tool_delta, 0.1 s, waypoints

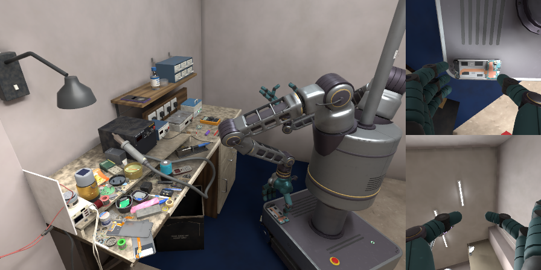R 592 527 1757, -20 -98 6, -93 21 29, 58, tips 0 -44 218, 37 159 211, 0 42 221, -37 165 206. L 470 1139 1186, 0 100 2, 40 2 -92, 129, tips 0 80 232, 37 -77 235, 0 -77 234, -37 -76 235. Camera 1503, 0 47 88, 100 1 0

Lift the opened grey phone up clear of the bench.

R500501500500500500499t500500500i500505495m500500499r500499500 L504507515500500502501t500500500i500500500m500501500r500500500
